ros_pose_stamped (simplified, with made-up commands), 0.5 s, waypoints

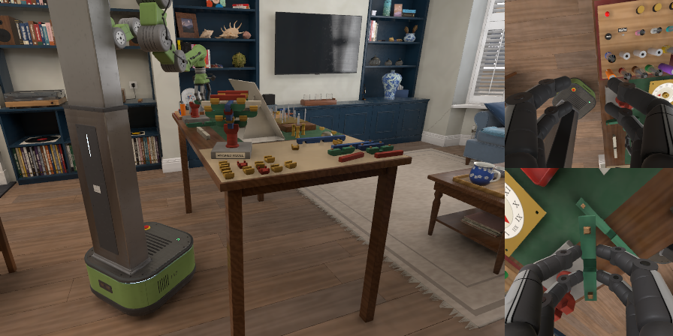R 509 -68 966, 8 -1 -100, -98 -16 -8, 13, tips 18 -14 146, 18 15 146, -18 15 146, -18 -14 146. L 614 330 1201, 0 0 -100, 67 -74 0, 44, tips 18 30 146, 18 -30 147, -18 -30 147, -18 30 147. Base. Camera -872 -1204 1158, 81 48 -33, 50 -86 -1
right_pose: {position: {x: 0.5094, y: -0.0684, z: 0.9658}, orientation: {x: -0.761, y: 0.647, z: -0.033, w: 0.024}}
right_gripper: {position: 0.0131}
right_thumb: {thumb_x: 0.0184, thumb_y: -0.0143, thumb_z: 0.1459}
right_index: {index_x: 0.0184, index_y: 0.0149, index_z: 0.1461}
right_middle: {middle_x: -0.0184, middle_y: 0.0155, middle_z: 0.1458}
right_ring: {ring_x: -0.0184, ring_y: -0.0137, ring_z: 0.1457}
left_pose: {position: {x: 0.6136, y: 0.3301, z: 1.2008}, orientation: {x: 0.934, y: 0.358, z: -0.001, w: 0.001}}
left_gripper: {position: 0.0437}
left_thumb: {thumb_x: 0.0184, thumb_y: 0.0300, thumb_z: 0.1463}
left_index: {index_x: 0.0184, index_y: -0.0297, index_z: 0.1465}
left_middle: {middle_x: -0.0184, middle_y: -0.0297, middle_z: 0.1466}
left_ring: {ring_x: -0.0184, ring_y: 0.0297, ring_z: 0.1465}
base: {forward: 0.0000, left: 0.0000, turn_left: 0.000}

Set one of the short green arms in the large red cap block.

right_pose: {position: {x: 0.5496, y: 0.0266, z: 0.9914}, orientation: {x: -0.905, y: 0.423, z: -0.025, w: 0.032}}
right_gripper: {position: 0.0001}
right_thumb: {thumb_x: 0.0184, thumb_y: -0.0055, thumb_z: 0.1426}
right_index: {index_x: 0.0184, index_y: 0.0022, index_z: 0.1412}
right_middle: {middle_x: -0.0184, middle_y: 0.0025, middle_z: 0.1406}
right_ring: {ring_x: -0.0184, ring_y: -0.0022, ring_z: 0.1412}
left_pose: {position: {x: 0.6133, y: 0.3305, z: 1.2008}, orientation: {x: 0.934, y: 0.358, z: -0.002, w: 0.002}}
left_gripper: {position: 0.0439}
left_thumb: {thumb_x: 0.0184, thumb_y: 0.0298, thumb_z: 0.1463}
left_index: {index_x: 0.0184, index_y: -0.0304, index_z: 0.1469}
left_middle: {middle_x: -0.0184, middle_y: -0.0304, middle_z: 0.1469}
left_ring: {ring_x: -0.0184, ring_y: 0.0304, ring_z: 0.1469}
base: {forward: 0.0000, left: 0.0002, turn_left: 0.000}
